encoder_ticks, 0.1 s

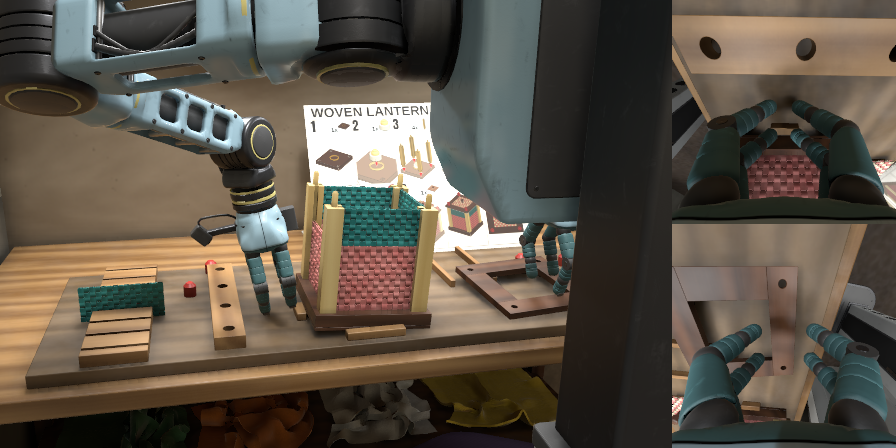R joints 102 34 -129 123 -101 58 79, 350 -113 69, 2 0 -100, -98 -19 -2, 46, tips 19 -31 131, 19 31 131, -19 31 131, -19 -31 131. L joints 69 78 -97 118 81 -61 -136, 375 287 50, 1 -18 -98, 100 7 0, 15, tips 18 16 131, 19 -15 131, -19 -15 131, -19 16 131. Torso joints 732. Base. Camera -502 333 414, 95 -14 -28, -15 -99 0
3214,2430,585,3451,902,2706,2945,46,19,-31,131,19,31,131,-19,31,131,-19,-31,131,2838,2934,946,3389,2964,1351,503,15,18,16,131,19,-15,131,-19,-15,131,-19,16,131,732,0,0,2048

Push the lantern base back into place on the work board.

3214,2431,585,3451,902,2706,2945,46,19,-31,131,19,31,131,-19,31,131,-19,-31,131,2838,2930,947,3390,2962,1350,509,15,18,16,131,19,-15,131,-19,-15,131,-19,16,131,732,0,0,2048
